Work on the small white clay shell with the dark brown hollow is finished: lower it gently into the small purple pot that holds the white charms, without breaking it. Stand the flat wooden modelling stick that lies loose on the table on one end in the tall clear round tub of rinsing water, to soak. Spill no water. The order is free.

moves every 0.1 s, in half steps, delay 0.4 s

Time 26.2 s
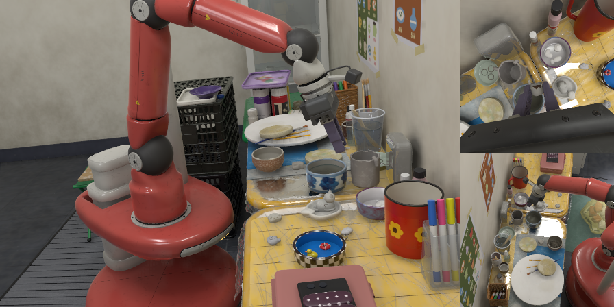C522 R550595483530595488462501408023e452512522

R519536467501528498500
R510530480501514498500
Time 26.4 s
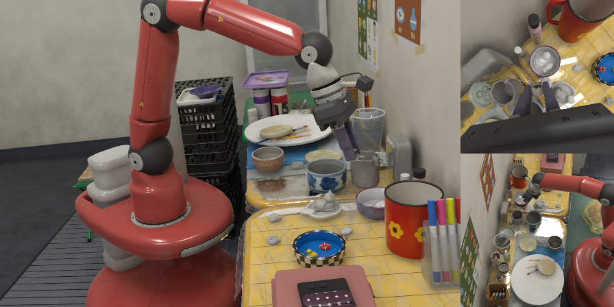C522 R554597476527595482444500417023e458514519

R504520491
R499510497498502499500
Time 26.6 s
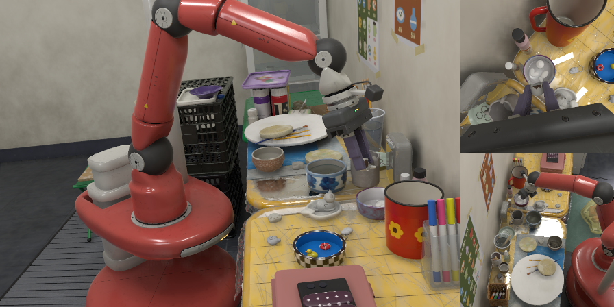C522 R558601470523595477432499427023e464517516

R498506499
hold
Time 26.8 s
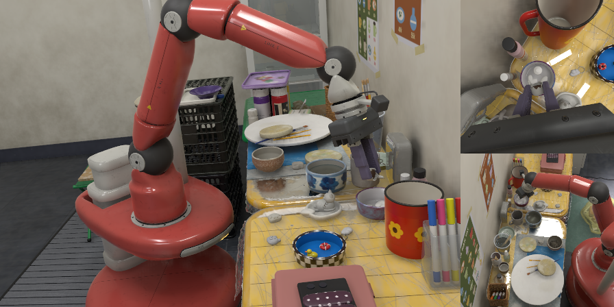C522 R559605468522595477427500431023e467519515

hold
hold
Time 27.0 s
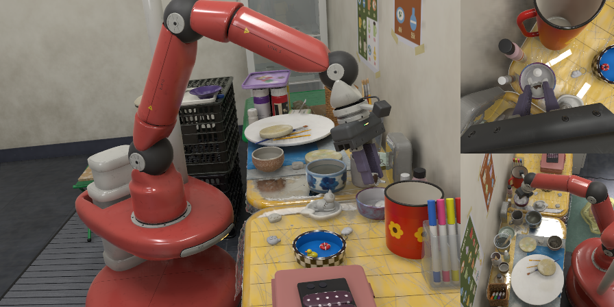C522 R559606467522594476427500432023e468519515

R498510499
R499522497
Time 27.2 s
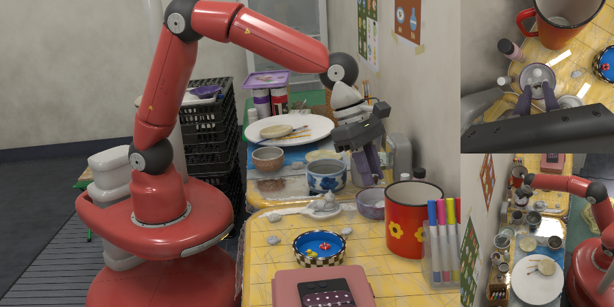C522 R560606468522594475427500432023e468519515

R499530497
R501532498
R501530498
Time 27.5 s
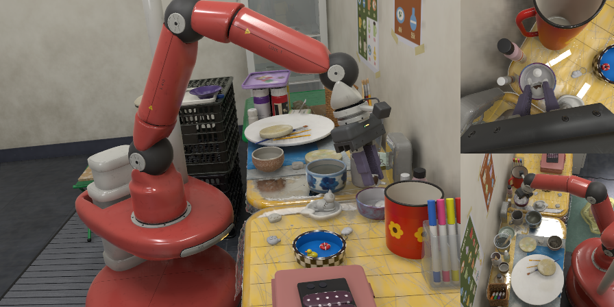C522 R560606468522594475427500432023e468519515

R500524500
R498516499
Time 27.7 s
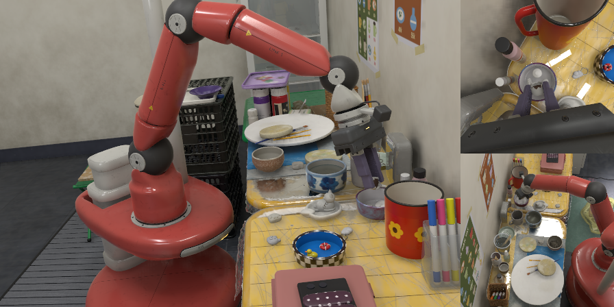C522 R560609467522594476427500432023e469520514

R498512499
R499512497
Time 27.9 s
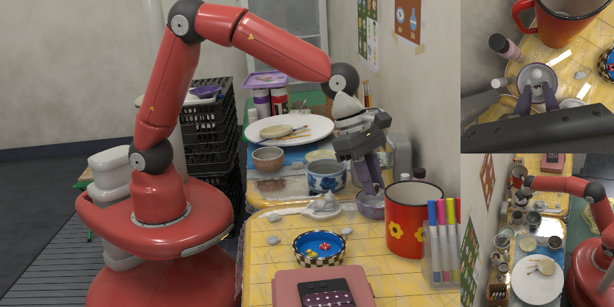C522 R560613467522594476427500432023e471521513

R499510497
R498506499
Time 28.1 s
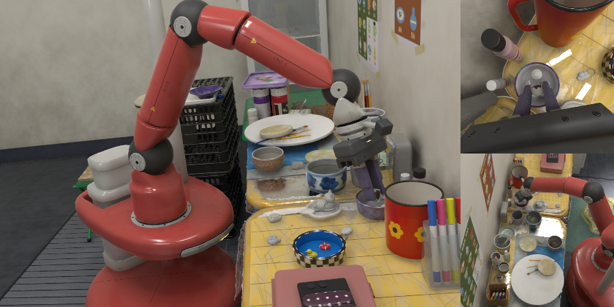C522 R560615467522594476427500432023e471521513

hold
hold
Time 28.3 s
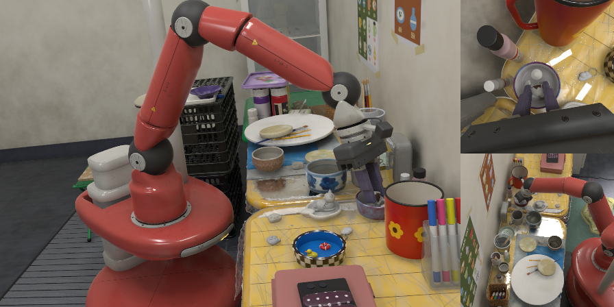C522 R561616467522594476427500432023e472521513

hold
R497500501500500500510
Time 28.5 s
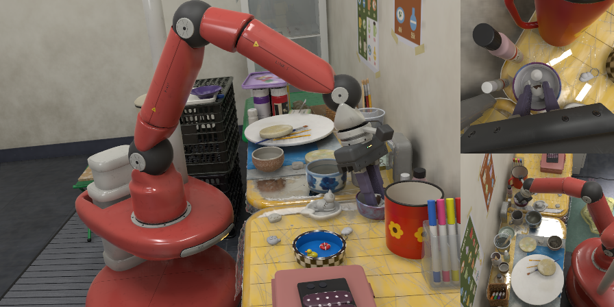C522 R561617467522594476427500432023e472522513

hold
R498500499
